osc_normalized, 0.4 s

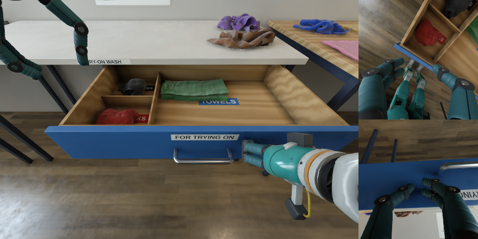R 375 -183 755, 70 1 -71, -1 100 0, 13, tips 0 -16 145, 12 14 147, -12 13 145. L 438 215 932, 0 1 -100, 52 -85 0, 58, tips 0 38 145, 12 -37 147, -12 -37 146. Base. Head 0 46. Camera 188 0 1043, 70 0 -72, 0 -100 0

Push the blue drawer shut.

[0.337, 0.005, 0.001, 0.000, 0.000, 0.000, 0.75, 0.000, 0.000, 0.000, 0.000, 0.000, 0.000, 0.000, 0.007, 0.004, 0.000, 0.000, 0.000, 0.000, 0.000, 0.000, 0.09, 0.000, 0.000, 0.000, 0.000, 0.000, 0.000, 0.000, 0.000, 0.000, 0.000, 0.000, 0.000, 0.000, 0.000]
